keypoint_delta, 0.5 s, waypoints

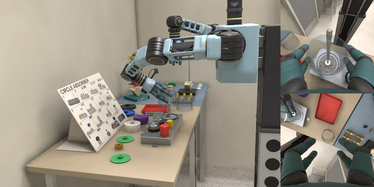R 186 218 1640, -1 100 0, -14 0 99, 54, tips 19 -35 131, 19 35 131, -19 34 131, -19 -35 131. L 112 356 1424, 81 58 3, 3 0 -100, 87, tips 19 51 131, 19 -52 132, -19 -52 132, -19 51 132. Base. Camera 506, -1 23 97, 100 5 0

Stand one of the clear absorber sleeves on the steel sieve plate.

R500500499501500496499500505t500500500m500501500r500499500 L501543499498501516499501487t500490501i500517501m500516501r500484501
